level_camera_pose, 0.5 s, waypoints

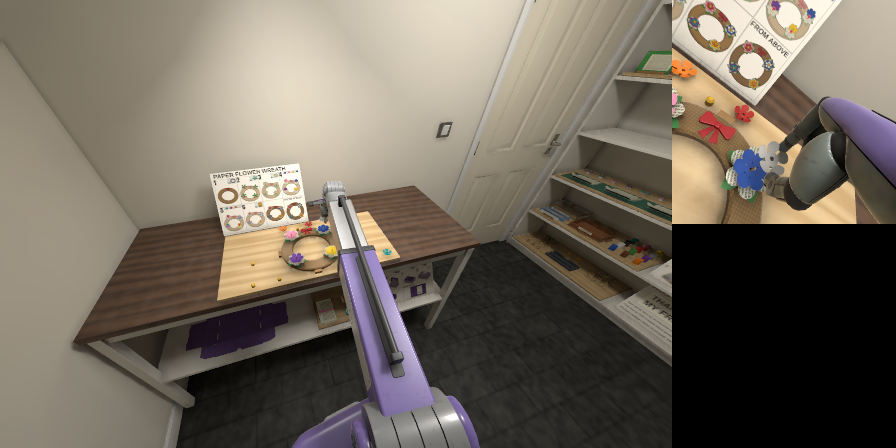R -53 615 818, 0 100 0, -27 0 96, 12, tips 15 25 122, 15 68 123, 6 35 84, -8 30 76, -18 32 68. Base. Camera 735, 0 62 78, 100 0 0
R487654454500600500473500596012t500500500i500500500m500500500r500500500l500500500 B500500500

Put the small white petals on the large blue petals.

R487657455500600500472500596010t500501500i500499500r500501500
